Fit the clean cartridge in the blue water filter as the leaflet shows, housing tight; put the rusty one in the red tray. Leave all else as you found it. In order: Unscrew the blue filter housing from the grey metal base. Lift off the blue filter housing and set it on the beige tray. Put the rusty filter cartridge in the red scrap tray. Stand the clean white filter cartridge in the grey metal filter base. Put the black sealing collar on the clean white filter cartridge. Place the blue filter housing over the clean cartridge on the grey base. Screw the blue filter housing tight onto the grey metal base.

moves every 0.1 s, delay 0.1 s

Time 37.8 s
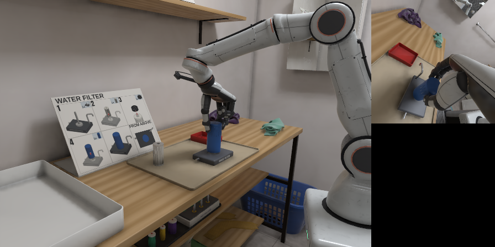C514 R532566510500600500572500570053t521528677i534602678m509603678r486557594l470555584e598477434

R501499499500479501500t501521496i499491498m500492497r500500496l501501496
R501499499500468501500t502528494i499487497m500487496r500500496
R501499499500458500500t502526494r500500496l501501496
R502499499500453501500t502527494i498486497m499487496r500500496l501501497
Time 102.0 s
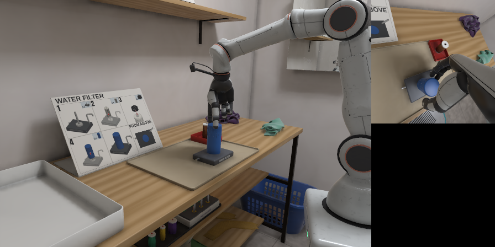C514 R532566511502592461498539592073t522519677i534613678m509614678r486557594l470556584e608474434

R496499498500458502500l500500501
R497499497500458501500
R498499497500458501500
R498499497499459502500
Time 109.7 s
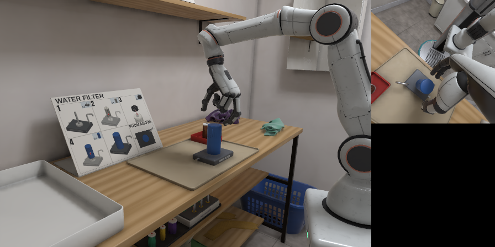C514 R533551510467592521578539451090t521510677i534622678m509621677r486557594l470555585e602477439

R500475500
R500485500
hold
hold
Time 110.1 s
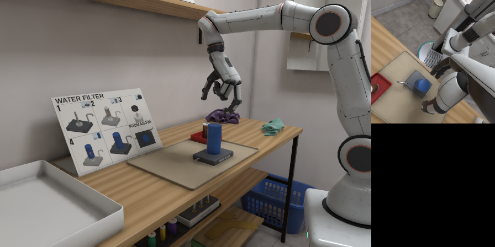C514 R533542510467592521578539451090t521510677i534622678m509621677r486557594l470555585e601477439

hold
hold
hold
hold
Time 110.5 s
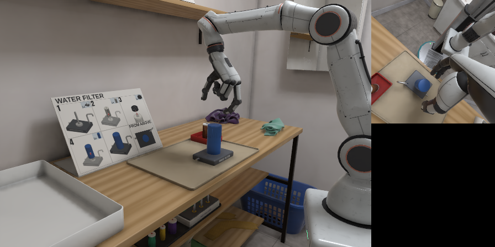C514 R533542510467592521578539451090t521510677i534622678m509621677r486557594l470555585e601477439

hold
hold
hold
hold
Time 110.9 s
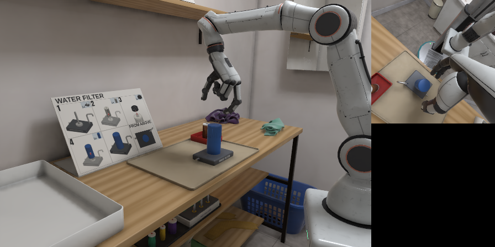C514 R533542510467592521578539451090t521510677i534622678m509621677r486557594l470555585e601477439

done
